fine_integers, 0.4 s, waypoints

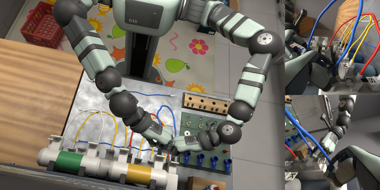R 638 141 327, 47 23 -85, 0 97 26, 0, tips 16 29 89, 16 44 91, 6 37 53, -8 36 47. L 636 193 250, 47 -23 -85, 1 97 -25, 0, tips 15 -30 91, 16 -44 92, 5 -37 53, -8 -36 47. Base. Camera 752 38 956, -41 2 -91, -16 98 10
63752,14144,32718,796,26371,3505,0,1583,2934,8941,1602,4368,9112,570,3731,5292,-837,3614,4712,63564,19284,25011,-751,26321,-3427,0,1534,-2951,9060,1647,-4415,9185,544,-3744,5316,-819,-3590,4681,0,0,0

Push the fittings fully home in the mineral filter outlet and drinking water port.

64780,13875,32579,957,26449,3403,0,1646,4440,8249,1924,2973,8195,571,3733,5283,-833,3488,4828,63646,19370,24904,-849,26434,-3494,145,1620,-4296,8364,1833,-3191,8395,544,-3694,5358,-815,-3415,4841,37,-2,-2
